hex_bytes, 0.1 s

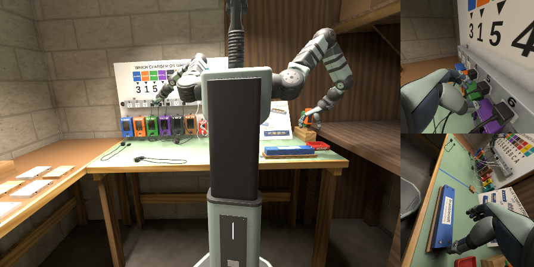R 581 272 1066, -1 100 0, -79 0 62, 76, tips 13 -5 104, 18 83 105, 3 84 105, -10 84 102. L -303 151 1491, 4 68 73, 100 0 -5, 37, tips 12 -14 105, 23 -63 103, 6 -64 105, -8 -34 56. Base. Camera 447, -1 25 97, 100 5 0

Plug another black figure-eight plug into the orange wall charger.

8008008008008008000E38008008008008008008008008008008008007EF87679580080080083F8008008007F780C801800800800800800800800800800
